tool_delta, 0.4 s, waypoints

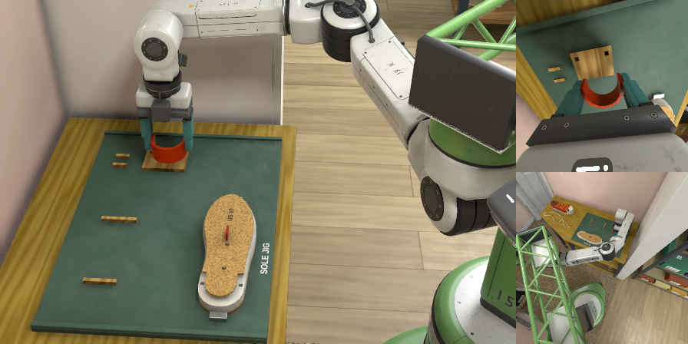R -178 859 1120, -1 100 0, 100 1 -7, 67. Base. Camera 939, 0 64 77, 100 1 0

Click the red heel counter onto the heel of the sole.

R363559467500499500490 B500500500
